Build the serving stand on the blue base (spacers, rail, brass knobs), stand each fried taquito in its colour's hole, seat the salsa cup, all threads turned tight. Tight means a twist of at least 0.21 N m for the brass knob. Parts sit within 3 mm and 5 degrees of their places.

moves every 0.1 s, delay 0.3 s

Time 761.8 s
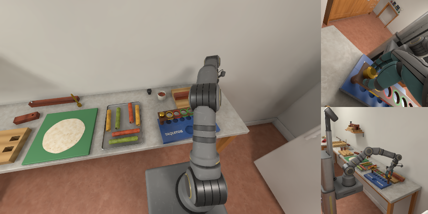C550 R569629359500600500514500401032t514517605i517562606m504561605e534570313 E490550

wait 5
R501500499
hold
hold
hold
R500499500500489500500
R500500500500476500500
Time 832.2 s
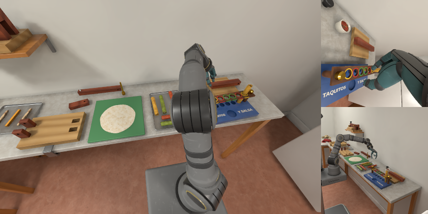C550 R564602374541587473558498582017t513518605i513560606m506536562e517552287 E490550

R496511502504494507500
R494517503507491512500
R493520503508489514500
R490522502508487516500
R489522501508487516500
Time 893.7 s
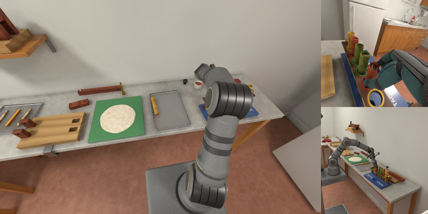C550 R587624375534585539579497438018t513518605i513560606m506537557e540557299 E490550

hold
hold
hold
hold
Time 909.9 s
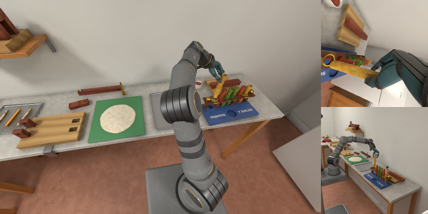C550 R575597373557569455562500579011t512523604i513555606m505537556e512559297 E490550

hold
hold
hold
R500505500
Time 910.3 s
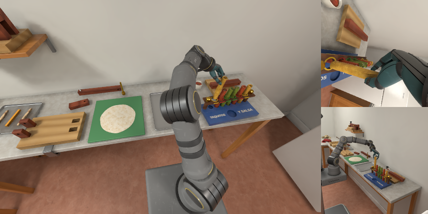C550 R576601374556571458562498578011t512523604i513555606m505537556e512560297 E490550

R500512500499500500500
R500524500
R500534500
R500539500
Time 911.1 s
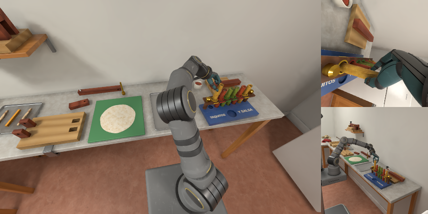C550 R576614374556571457562498578011t512523604i513555606m505537556e510562299 E490550

R501512501
R500510501
R500507500
hold
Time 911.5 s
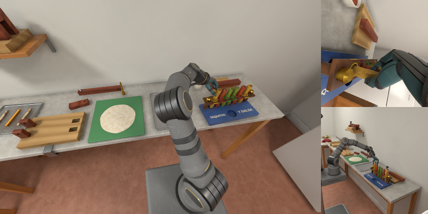C550 R576621374556571457562498578011t512523604i513555606m505537556e508565301 E490550

Rt501504499i500497499m500500501
Rt501501500i500499500m500500501
Rt500499500i500501500m500500499
Rt500498500i500501500m500500499
Rt500498500i500502500
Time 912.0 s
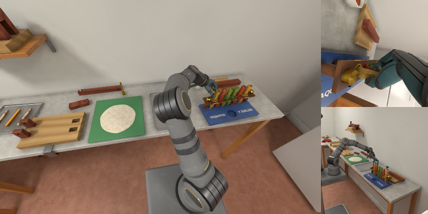C550 R576624374556571457562498579011t512523604i513555605m505537556e508566302 E490550

Rt500497500i500502500
Rt500496500i500505500m500500501
Ri500504500m500499503
Rt501498500i500502500m500500504
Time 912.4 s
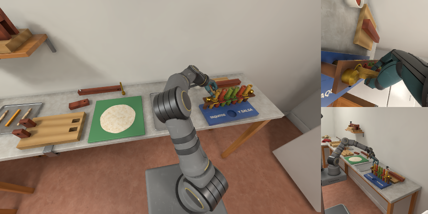C550 R576624374556571457562498579014t512521604i512557606m505537556e508566302 E490550

Rm500500504
Rm500500503
Rm500500502
hold
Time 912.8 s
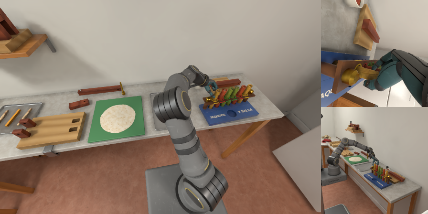C550 R576624374556571457562498578019t512518604i512561606m505537559e508566302 E490550

Rm500500501
hold
hold
R501497500
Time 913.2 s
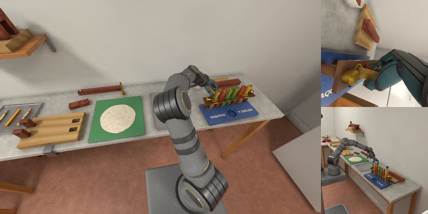C550 R576624374556571457562498579019t513517604i513561606m505537561e508566302 E490550

R501493500
R501486500
R500479500
R500475501
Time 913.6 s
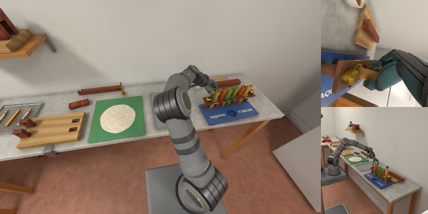C550 R576624374556571457562498579019t513517604i513561606m505536562e508565302 E490550

R500475501
R501480500
R501486500
hold
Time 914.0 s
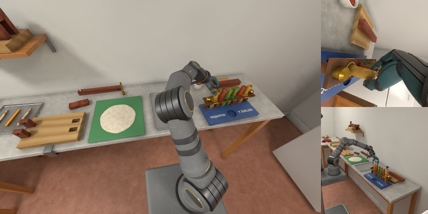C550 R576617374556571457562498579019t513517604i513561606m505537562e509563300 E490550

R500497500
hold
hold
hold
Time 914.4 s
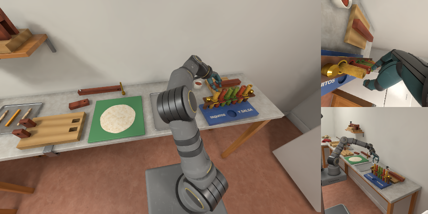C550 R576611374556571457562498579019t513517604i513561606m505537562e510562299 E490550

hold
hold
hold
Rt500497501i500504501m500500504
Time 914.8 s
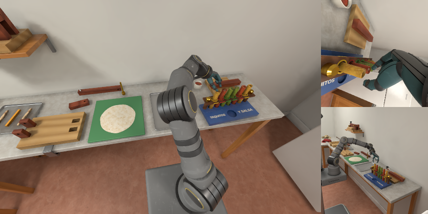C550 R576611374556571457562498579019t513517604i513561606m505537562e510562299 E490550

Rt500489501i501513501m499501516
Rt500480500i502519500m498519535
Rt500477498i502521497m497546537
Rt500482498i502515497m499545525
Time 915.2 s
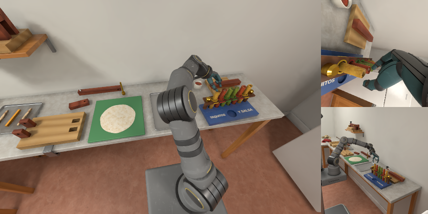C550 R576611374556571457562498579022t513515605i513564606m505536565e510562299 E490550

Ri504509498m500533508
Rm501517500
Ri502501500
hold
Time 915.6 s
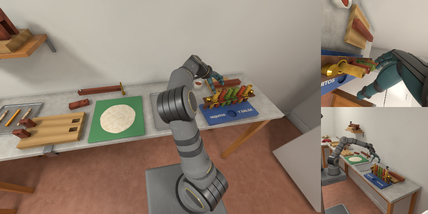C550 R576611374556571457562498579079t513491604i515587604m503578606e510562299 E490550

Rm500501500
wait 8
R500499504502502503500t500504501i500497501m500499500
R500498508505505506500t500506501i500493501m500495500
R499499512509509510500t500506501i500494501
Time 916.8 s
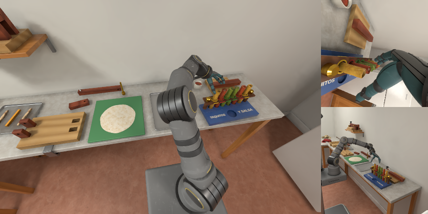C550 R576611374556571457562498579081t513489603i518589604m504590605e510562299 E490550

R499501514511511512500m500495500
R498504516513513513500t500504501i500498501m500499500
R498506516514513513500t500501500i500500501m500498500
R498508516515513512500t500499500i500501500
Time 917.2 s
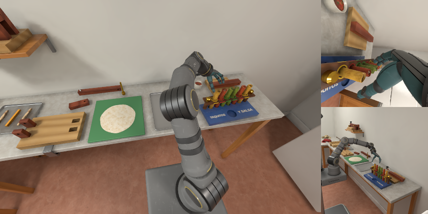C550 R575611377547578459568498574076t513495604i518583605m504585605e512562301 E490550

R498509516515513512500i500500499
R498509516515513511500t500499500i500501499
R498509516516513511500i500500499
R497509515517513510500
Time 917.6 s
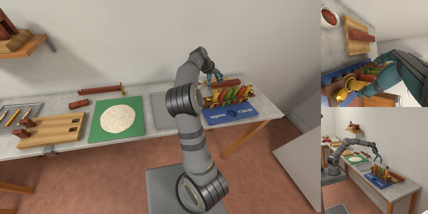C550 R574614383528590467579498561074t513496605i518583606m504583605e516565305 E490550

R497510515517513509500
R497510515517513508500
R497509515517513508500i500500501
R497509514518513507500
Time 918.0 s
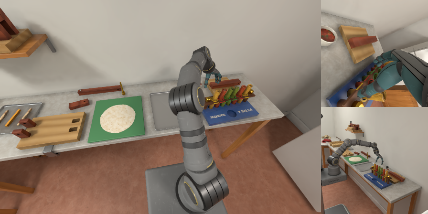C550 R572618389511598483588498547074t513496605i518582605m504583605e519566308 E490550

R497510514518513506500
R497511514518513505500
R496511515518512505500
R496510515519512504500
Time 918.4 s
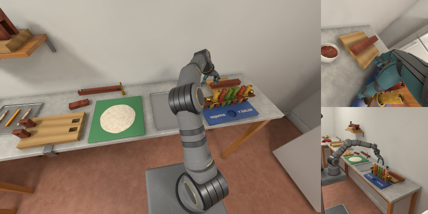C550 R571621395500600504595499531074t513496605i518583606m504583605e519568309 E490550

R496510514519513503500
R495511514519513502500e482513504
R495511515519513502500
R495511515519513501500
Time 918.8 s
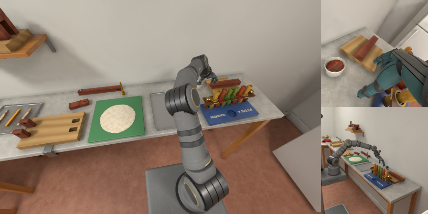C550 R569625401497596527599499516074t513496605i518582606m504583605e516569310 E490550

R495512515519513500500
R495514514519513499500
R495516514518512498500
R496515511514510498500
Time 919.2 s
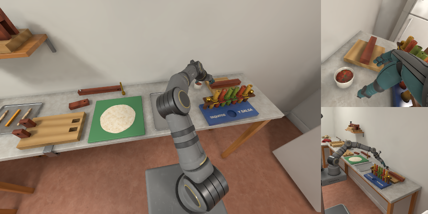C550 R567629407501587549600500499074t513496605i518582606m504583605e510574311 E490550

R497512508510507499500
R499507504
hold
hold
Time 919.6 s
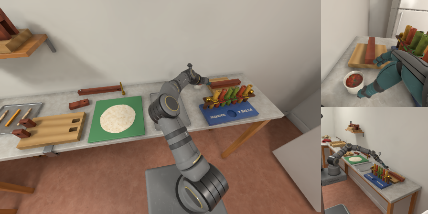C550 R566634412510575565599499485074t513496605i518582606m504583605e503584314 E490550

hold
R501503503
R502507506
R503514511500501499500
R504518515
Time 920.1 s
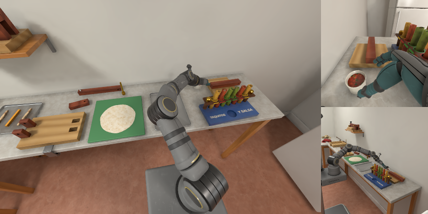C550 R566635413512573567599500483074t513496605i518582606m504583605e502587314 E490550

R504521518
R504521519
R503519517
R503516514
